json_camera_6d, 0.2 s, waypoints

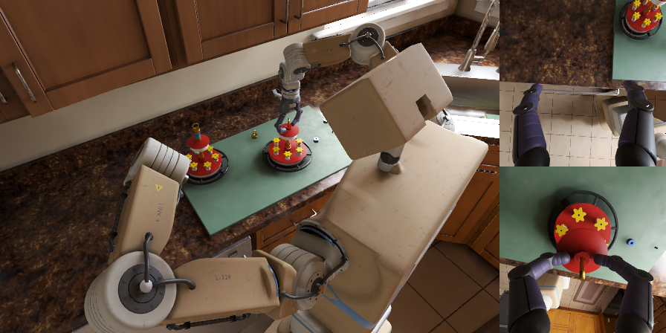R 145 -140 1217, 4 71 70, 72 -51 47, 33, tips 0 -26 131, 0 23 130. L -237 102 798, -24 36 90, 81 -44 39, 126, tips 0 75 146, 0 -74 147. Base. Camera 917, -4 -71 -70
{"right": {"position": [0.145, -0.140, 1.217], "rotation": [-0.695, -0.484, 0.531, 0.717, -0.514, 0.471], "gripper": 0.033, "thumb": [0.000, -0.026, 0.131], "index": [0.000, 0.023, 0.130]}, "left": {"position": [-0.237, 0.102, 0.798], "rotation": [-0.536, -0.822, 0.192, 0.810, -0.436, 0.391], "gripper": 0.126, "thumb": [0.000, 0.075, 0.146], "index": [0.000, -0.074, 0.147]}, "base": [0.000, 0.000, 0.000]}

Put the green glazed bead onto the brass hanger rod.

{"right": {"position": [0.145, -0.141, 1.218], "rotation": [-0.695, -0.484, 0.531, 0.717, -0.513, 0.471], "gripper": 0.033, "thumb": [0.000, -0.026, 0.129], "index": [0.000, 0.025, 0.130]}, "left": {"position": [-0.237, 0.102, 0.798], "rotation": [-0.535, -0.823, 0.192, 0.810, -0.436, 0.391], "gripper": 0.126, "thumb": [0.000, 0.075, 0.146], "index": [0.000, -0.074, 0.147]}, "base": [0.000, 0.000, 0.000]}
